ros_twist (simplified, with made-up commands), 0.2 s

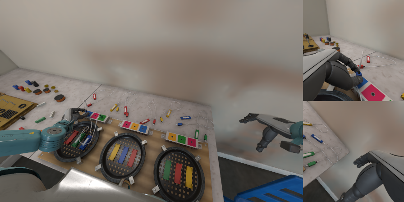R 439 -315 134, 0 0 -100, 99 17 0, 96, tips 15 -12 123, 21 106 124, 4 106 125. L 381 480 42, 69 -12 -71, -33 -93 -15, 0, tips 22 -37 124, 24 -59 126, 7 -45 63. Base. Head 16 48. Camera 161 22 523, 65 18 -74, 27 -96 0

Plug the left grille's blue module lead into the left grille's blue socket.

right_twist: {linear: {x: 0.000, y: 0.000, z: 0.000}, angular: {x: 0.00, y: 0.00, z: 0.00}}
right_gripper: {position: 0.096}
right_thumb: {thumb_x: 0.000, thumb_y: 0.000, thumb_z: 0.000}
right_index: {index_x: 0.000, index_y: 0.000, index_z: 0.000}
right_middle: {middle_x: 0.000, middle_y: 0.000, middle_z: 0.000}
left_twist: {linear: {x: 0.007, y: 0.011, z: -0.008}, angular: {x: -0.04, y: 0.04, z: -0.01}}
left_gripper: {position: 0.000}
left_thumb: {thumb_x: 0.000, thumb_y: 0.000, thumb_z: 0.000}
left_index: {index_x: 0.000, index_y: 0.000, index_z: 0.000}
left_middle: {middle_x: 0.000, middle_y: 0.000, middle_z: 0.000}
cmd_vel: {linear: {x: 0.000, y: 0.000}, angular: {z: 0.00}}
head: {pan: 0.00, tilt: 0.00}
